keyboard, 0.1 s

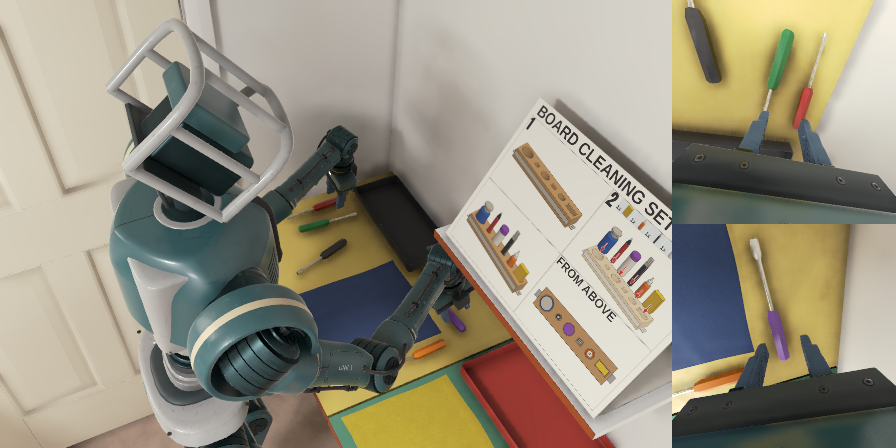R 261 1254 946, 22 97 12, 82 -26 50, 46. L -11 1226 1293, -8 99 14, -45 -16 88, 42. Base. Camera 2078, -1 72 70, 100 1 0

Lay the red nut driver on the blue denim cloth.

L> a6 f2 w10 x2
